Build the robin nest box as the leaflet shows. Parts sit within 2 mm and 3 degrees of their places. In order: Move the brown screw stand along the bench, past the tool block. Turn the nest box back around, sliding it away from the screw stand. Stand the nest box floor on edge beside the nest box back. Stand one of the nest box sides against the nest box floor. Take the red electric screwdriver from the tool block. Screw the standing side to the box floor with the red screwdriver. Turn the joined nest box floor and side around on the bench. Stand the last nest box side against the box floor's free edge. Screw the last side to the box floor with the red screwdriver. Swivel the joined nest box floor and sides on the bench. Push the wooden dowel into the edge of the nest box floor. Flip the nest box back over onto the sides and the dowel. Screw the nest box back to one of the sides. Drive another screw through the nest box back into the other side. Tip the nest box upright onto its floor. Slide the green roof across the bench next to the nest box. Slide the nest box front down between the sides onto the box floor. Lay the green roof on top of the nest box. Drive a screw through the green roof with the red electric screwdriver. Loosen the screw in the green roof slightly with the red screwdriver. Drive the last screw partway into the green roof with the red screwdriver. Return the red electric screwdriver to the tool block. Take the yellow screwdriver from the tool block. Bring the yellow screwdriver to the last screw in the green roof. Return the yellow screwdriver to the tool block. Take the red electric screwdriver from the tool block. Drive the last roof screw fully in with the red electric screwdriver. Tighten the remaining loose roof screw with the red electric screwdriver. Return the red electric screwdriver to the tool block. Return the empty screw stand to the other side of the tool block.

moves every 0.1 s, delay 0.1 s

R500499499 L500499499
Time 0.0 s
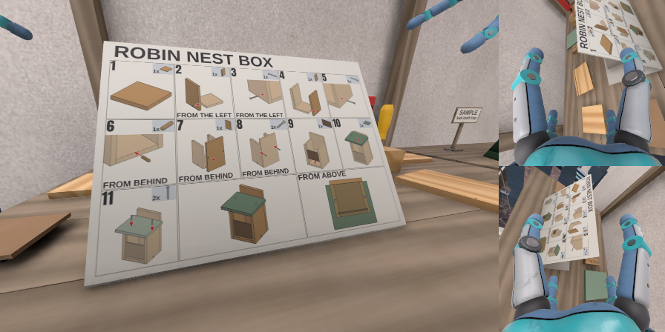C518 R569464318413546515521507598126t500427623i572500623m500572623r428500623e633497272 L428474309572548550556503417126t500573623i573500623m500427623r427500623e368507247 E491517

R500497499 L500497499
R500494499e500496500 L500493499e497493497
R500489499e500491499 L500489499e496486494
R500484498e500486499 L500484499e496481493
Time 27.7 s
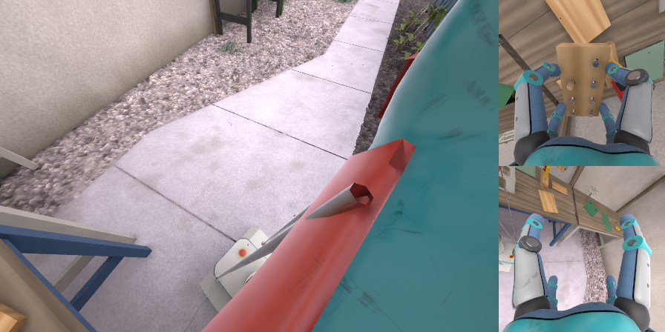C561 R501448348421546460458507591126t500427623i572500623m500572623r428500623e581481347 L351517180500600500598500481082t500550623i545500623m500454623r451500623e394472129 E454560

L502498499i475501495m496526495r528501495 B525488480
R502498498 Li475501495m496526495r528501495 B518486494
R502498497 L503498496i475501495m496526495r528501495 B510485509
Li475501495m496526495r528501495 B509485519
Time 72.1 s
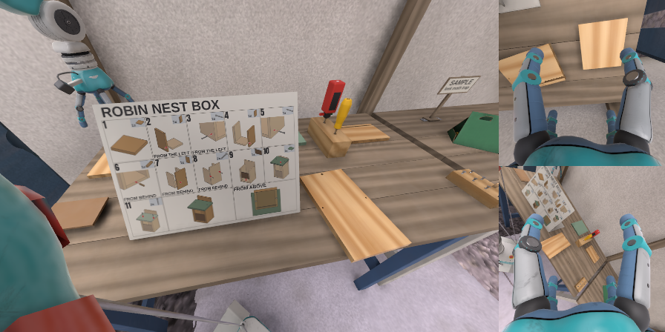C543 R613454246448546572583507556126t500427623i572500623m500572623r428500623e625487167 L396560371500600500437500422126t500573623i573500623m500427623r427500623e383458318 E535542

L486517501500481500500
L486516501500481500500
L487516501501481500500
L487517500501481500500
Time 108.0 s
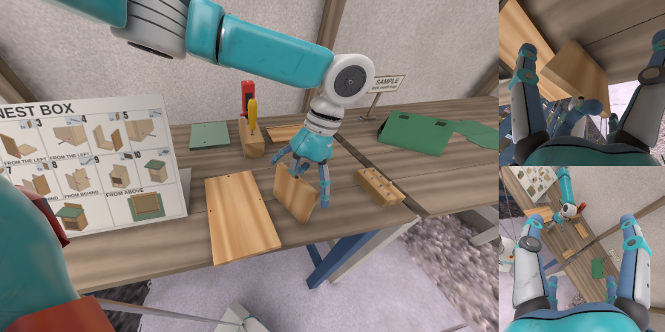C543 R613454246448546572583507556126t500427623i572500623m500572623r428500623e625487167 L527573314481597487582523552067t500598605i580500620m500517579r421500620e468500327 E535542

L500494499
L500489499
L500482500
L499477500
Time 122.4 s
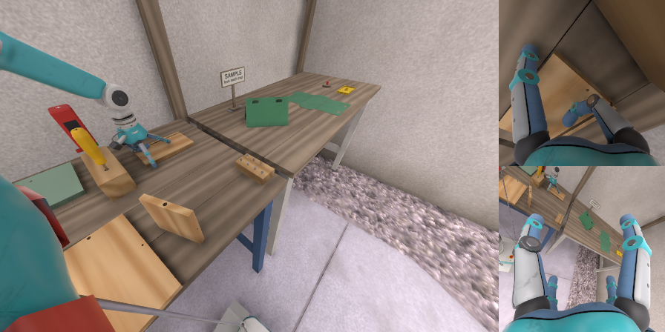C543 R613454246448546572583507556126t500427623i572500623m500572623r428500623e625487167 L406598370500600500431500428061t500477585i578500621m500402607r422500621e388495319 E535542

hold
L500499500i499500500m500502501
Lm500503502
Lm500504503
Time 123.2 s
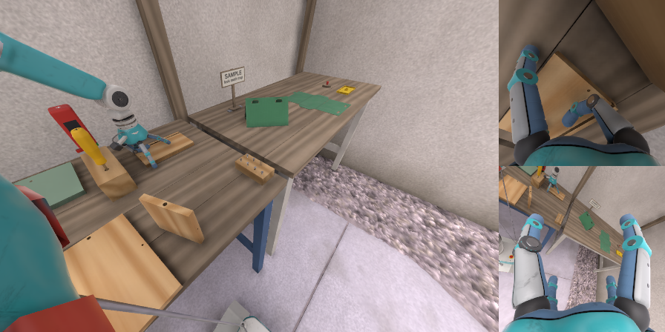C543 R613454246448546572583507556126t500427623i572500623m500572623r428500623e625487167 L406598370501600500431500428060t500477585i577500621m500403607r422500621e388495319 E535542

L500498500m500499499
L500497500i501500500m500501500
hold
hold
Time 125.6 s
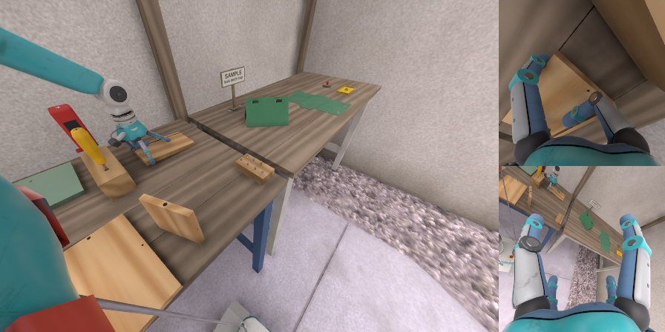C543 R613454246448546572583507556126t500427623i572500623m500572623r428500623e625487167 L408591369500600500431501428060t500477585i563500624m500403608r436500623e385489319 E535542

L519459503505500496500
L522459505505500495500
L525462507505500494500
L528465511506500494500
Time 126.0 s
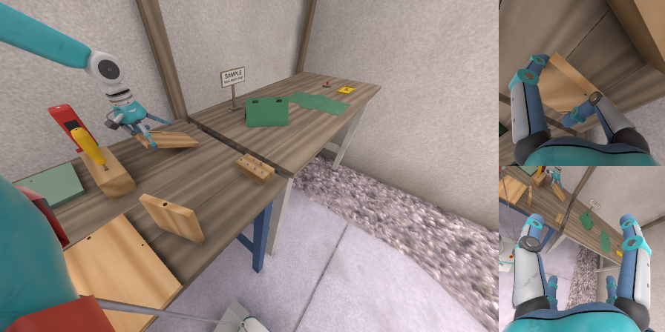C543 R613454246448546572583507556126t500427623i572500623m500572623r428500623e625487167 L415577371505600506431508428060t500477585i563500624m500403608r436500623e382479318 E535542

L530469514507500494500
L532472516507500494500
L533475518506500494500
L533478522505500494500
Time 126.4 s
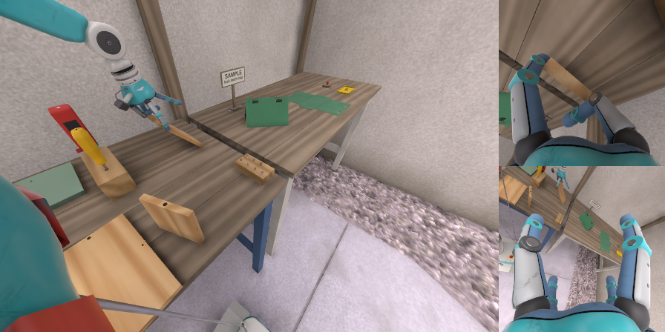C543 R613454246448546572583507556126t500427623i572500623m500572623r428500623e625487167 L430562377515597517433522430060t500477585i563500624m500403608r435500623e383475320 E535542

L531481524504500496500
L528480524
L524478522499500501500
L517477517497500503500e522500517
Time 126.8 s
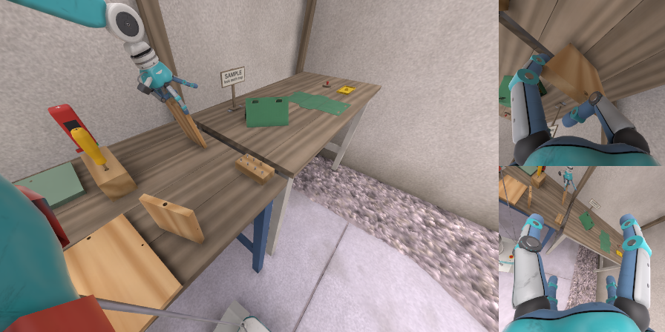C543 R613454246448546572583507556126t500427623i572500623m500572623r428500623e625487167 L444554387519596520434528431060t500477585i563500624m500403608r435500623e391478325 E535542

L511477512496500504500
L506480506497500503500
L502486501
L499492500
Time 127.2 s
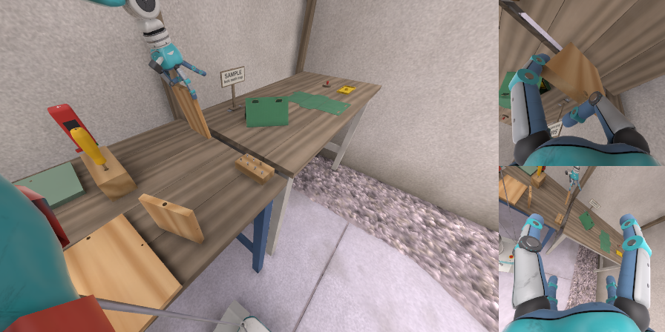C543 R613454246448546572583507556126t500427623i572500623m500572623r428500623e625487167 L448546392514598516432521430060t500477585i563500624m500403608r436500623e396476329 E535542

L499496499500500500500
hold
L500498499
hold
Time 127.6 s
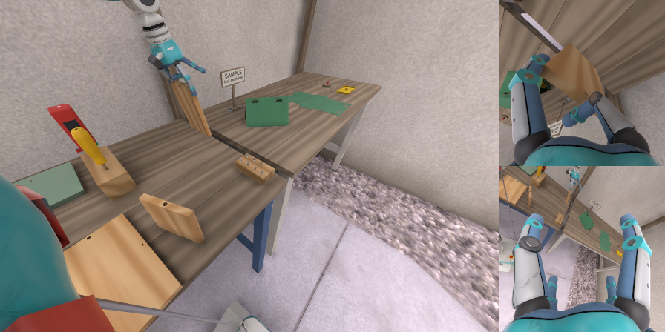C543 R613454246448546572583507556126t500427623i572500623m500572623r428500623e625487167 L448545392514598515432521429060t500477585i563500624m500403608r435500623e396476329 E535542

L499499499499501501500
L499501498498503502500
L498504497496506504500
L498506497494508506500
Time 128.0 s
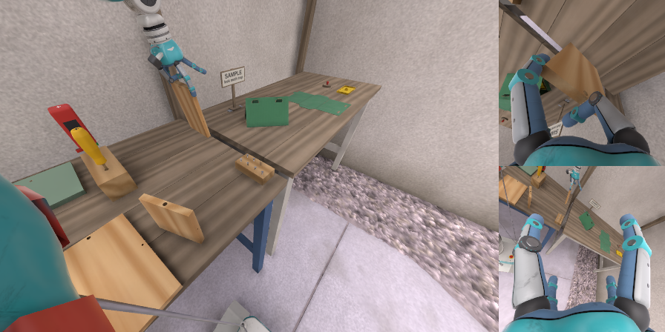C543 R613454246448546572583507556126t500427623i572500623m500572623r428500623e625487167 L448546392513598514431519430060t500477585i563500624m500403608r435500623e397477329 E535542

L497509496492509507500
L496510495492510508500
L496509495493510509500
L497507496494509508500
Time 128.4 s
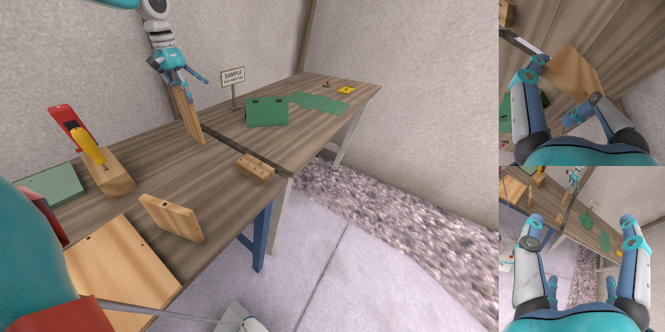C543 R613454246448546572583507556126t500427623i572500623m500572623r428500623e625487167 L446551390502600501419502441060t500477585i563500624m500403608r436500623e404480333 E535542

L498505497495507505500
L498502498497504503500
L499500498499502502500
hold
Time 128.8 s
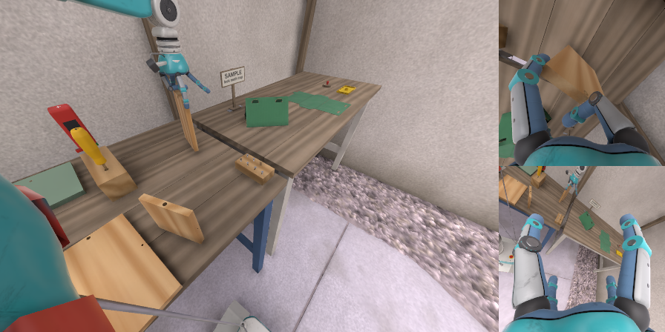C543 R613454246448546572583507556126t500427623i572500623m500572623r428500623e625487167 L445553389495600495415493448060t500477585i563500624m500403608r435500623e408482334 E535542

hold
hold
L500499500
L499501499
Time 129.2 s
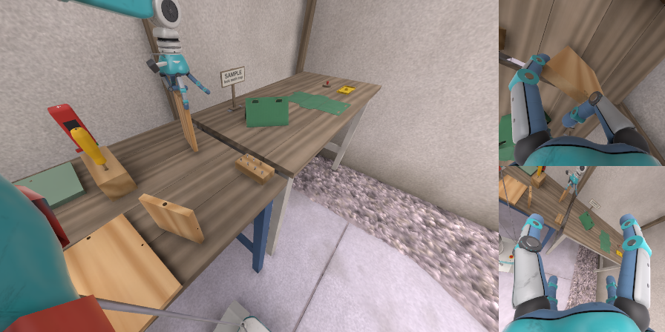C543 R613454246448546572583507556126t500427623i572500623m500572623r428500623e625487167 L445553389494600495415492448060t500477585i563500624m500403608r435500623e408482334 E535542

L499503499
L499503499
L500503499
L500503499
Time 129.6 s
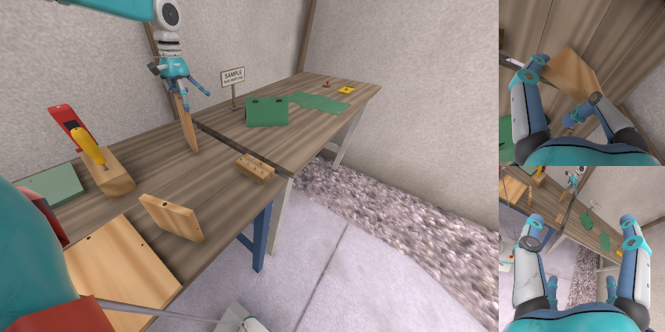C543 R613454246448546572583507556126t500427623i572500623m500572623r428500623e625487167 L445555389494600495415492448060t500477585i563500624m500403608r435500623e408483334 E535542

L500503499
L500502500
L499498499
hold
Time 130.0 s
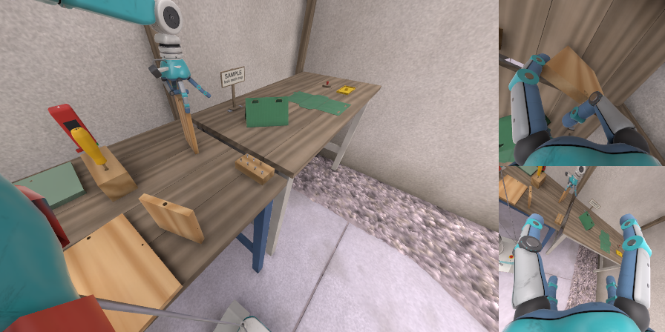C543 R613454246448546572583507556126t500427623i572500623m500572623r428500623e625487167 L445556389494600495415492448060t500477585i563500624m500403608r435500623e408483334 E535542

hold
L500498500
hold
hold
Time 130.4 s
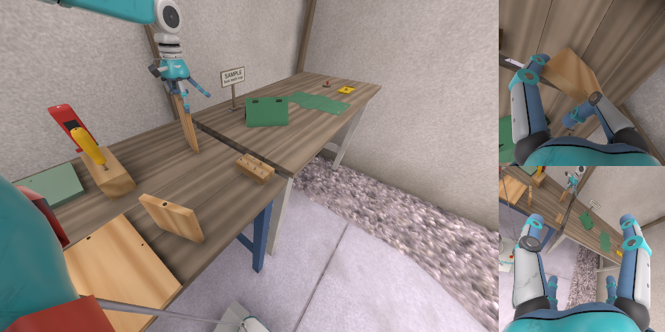C543 R613454246448546572583507556126t500427623i572500623m500572623r428500623e625487167 L445556389494600495415492448060t500477585i563500624m500403608r435500623e408483334 E535542

Lt500500502i509500499r491500499
Lt500500501r490500498
Li510500498r489500497
Li511500497r489500496
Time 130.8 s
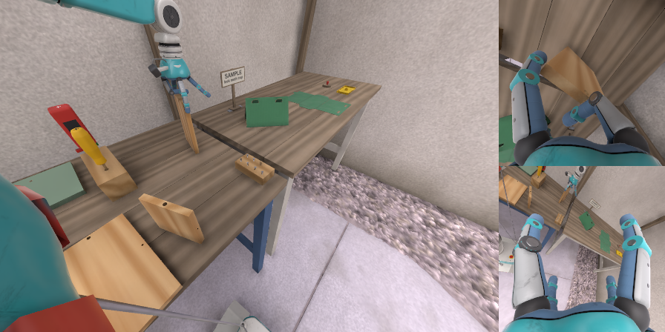C543 R613454246448546572583507556126t500427623i572500623m500572623r428500623e625487167 L445556389494600495415493448060t500477586i571500623m500403608r427500622e408483334 E535542

Li509500497
Li505500498r497500499
Lt500500499
hold
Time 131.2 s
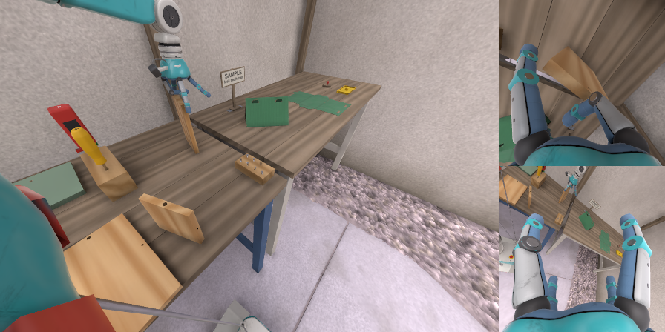C543 R613454246448546572583507556126t500427623i572500623m500572623r428500623e625487167 L445556389494600495415492448060t500477586i579500620m500403608r420500620e408483334 E535542

hold
hold
hold
hold
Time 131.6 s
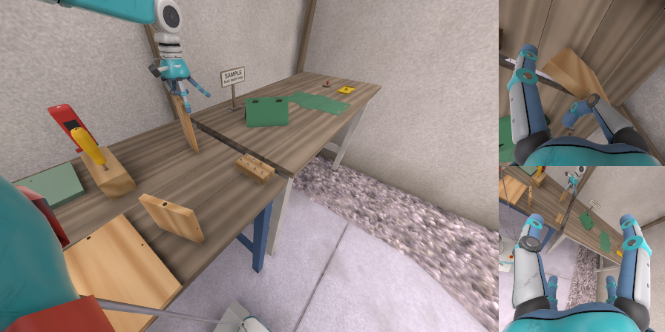C543 R613454246448546572583507556126t500427623i572500623m500572623r428500623e625487167 L445556389494600495415492448060t500477585i579500620m500403608r421500620e408483334 E535542

L500494499
L500489499
L500482499
L499478499
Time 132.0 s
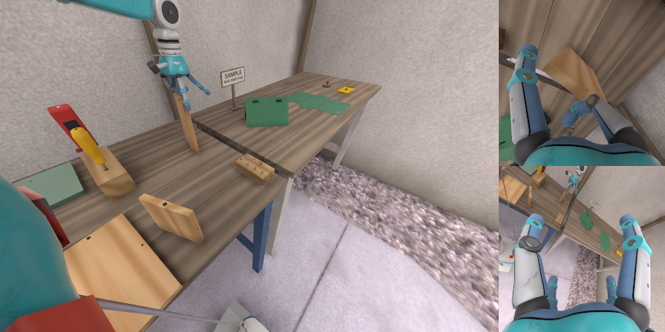C543 R613454246448546572583507556126t500427623i572500623m500572623r428500623e625487167 L445552389494600495415492448060t500477585i579500620m500403608r421500620e407481334 E535542

L499475500
L500475499
L500480499
L499486499
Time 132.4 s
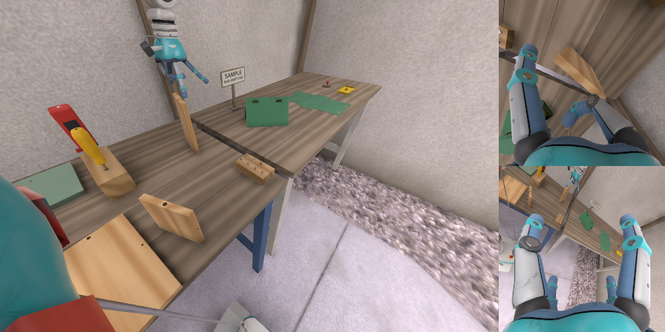C543 R613454246448546572583507556126t500427623i572500623m500572623r428500623e625487167 L445543389494600495415493448060t500477585i579500620m500403608r421500620e406478334 E535542

hold
L500497500
L500498500
hold
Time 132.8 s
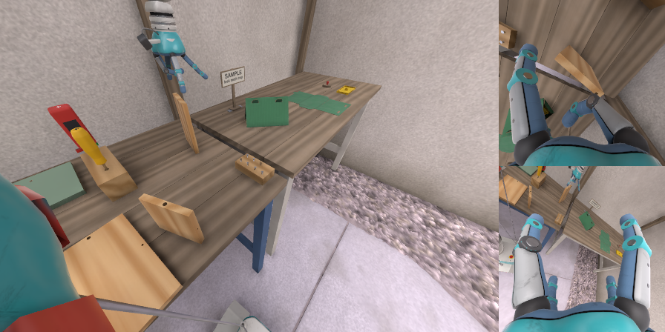C543 R613454246448546572583507556126t500427623i572500623m500572623r428500623e625487167 L445541389494600495415492448060t500477585i579500620m500403608r421500620e406476334 E535542

hold
hold
hold
hold
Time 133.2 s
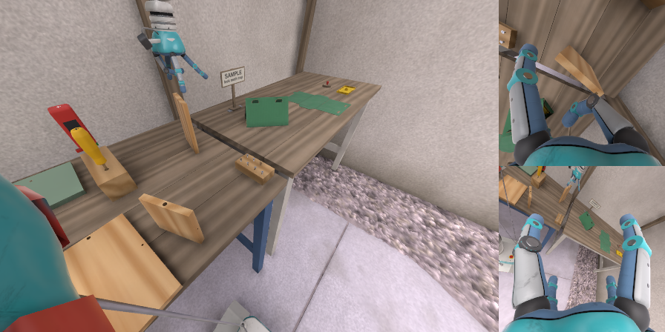C543 R613454246448546572583507556126t500427623i572500623m500572623r428500623e625487167 L445541389494600495415492448060t500477585i579500620m500403608r421500620e406476334 E535542

hold
hold
hold
L500498496501501501500t500505508i491500503m500512509r509500504
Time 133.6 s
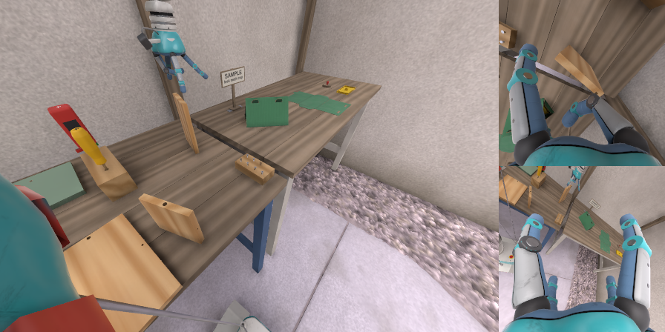C543 R613454246448546572583507556126t500427623i572500623m500572623r428500623e625487167 L445541389494600495415492448060t500477585i579500620m500403608r421500620e406476334 E535542

L502497491503503502500t500528529i483500503m500535515r518500503
L503495485506506503500t500558537i483500503m500534514r518500503
L505494479508508505500t500553528i486500501m500525506r513500501
L507494473510509507500t500535511i488500500m500512500r511500500
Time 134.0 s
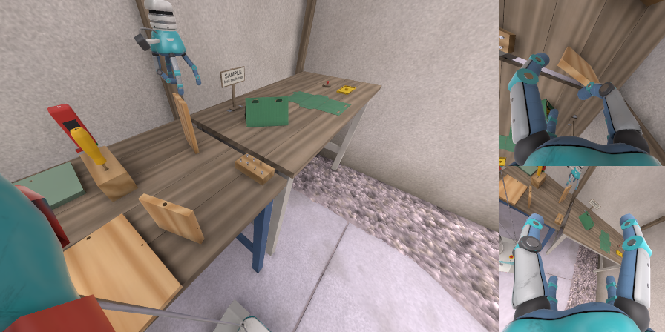C543 R613454246448546572583507556126t500427623i572500623m500572623r428500623e625487167 L446540385491600502412492453066t500514618i563500623m500434624r438500623e403475332 E535542

L509494469511511508500t500533502i489500500m500511500r511500500
L510497467511512509500t500522500i489500500m500511500r511500500
L510500467510512510500t500507499i489500500m500511500r511500500
L510505469510511510500t500492499i489500500m500511500r511500500
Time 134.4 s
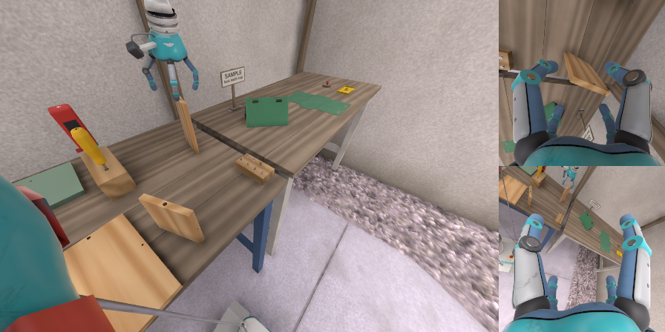C543 R613454246448546572583507556126t500427623i572500623m500572623r428500623e625487167 L450538372480596520406488467091t500552624i550500623m500448623r450500623e397471330 E535542

L510509470510511510500t500489500i489500500m500511500r511500500
L510514473510511512500t500492500i495500500m500511500r505500500
L510518477510511512500i495500500m500505500r505500500
L509523484510511512500i499500500r501500500
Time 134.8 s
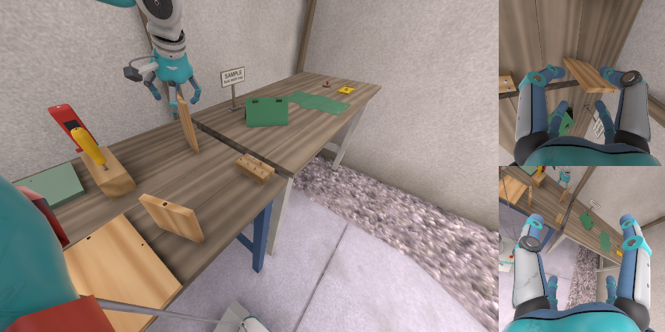C543 R613454246448546572583507556126t500427623i572500623m500572623r428500623e625487167 L454544359470586541405475482066t500540624i539500624m500461623r460500623e401478332 E535542

L508526490510510513500t500489497i483500496m500515496r517500496e522526507
L506528498509509513500t500497500i498500500m500503500r502500500e524525506
L504527507509509513500t500488497i484500496m500516496r516500496e523523504
L500525514509509514500t500503501i506500501m500495501r494500501
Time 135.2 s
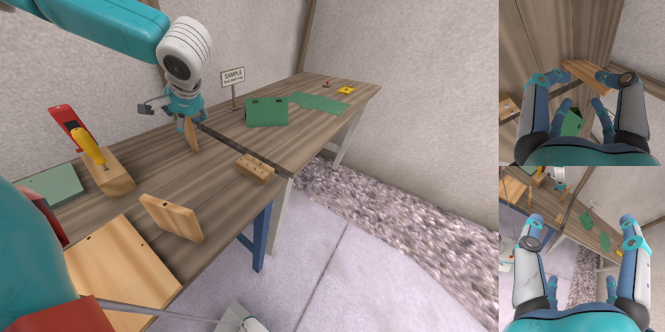C543 R613454246448546572583507556126t500427623i572500623m500572623r428500623e625487167 L457556359462572558409459490051t500533623i531500622m500469622r469500622e411488334 E535542

L499522519508509514500
L498517520507507513500
L498512518506506511500
L498507513505504508500
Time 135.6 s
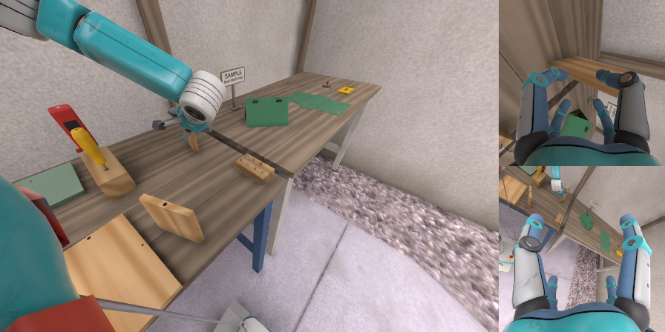C543 R613454246448546572583507556126t500427623i572500623m500572623r428500623e625487167 L456564367456557569418444495059t500536623i536500623m500464623r464500623e418495334 E535542

L498504509503503505500
hold
L499499501
hold
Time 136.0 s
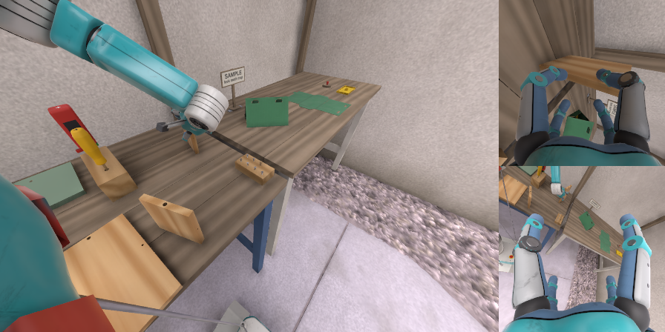C543 R613454246448546572583507556126t500427623i572500623m500572623r428500623e625487167 L456565370456553572420440495059t500536623i536500623m500464623r463500623e420496334 E535542

hold
L498501502t500496499i494500499m500506499r506500499
L496504505501500500500t500481494i474500491m500526491r526500491
L493508509t500494499i493500499m500507499r507500499
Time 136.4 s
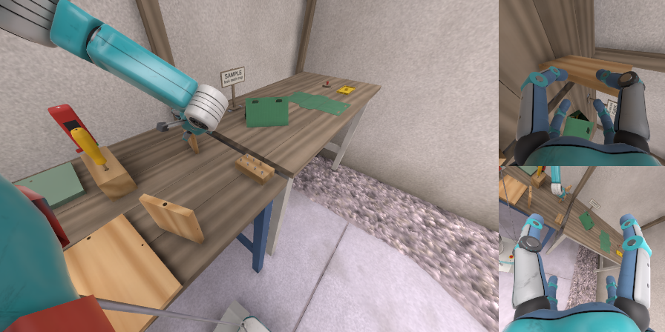C543 R613454246448546572583507556126t500427623i572500623m500572623r428500623e625487167 L455566371456553572420440495046t500531622i529500621m500471621r471500621e419496334 E535542

L491511511t500481493i475500490m500525490r525500490
L490512514t500508503i512500504m500488504r489500504
L490512516500501500500m500488504r488500504
L491511515t500514505r481500506
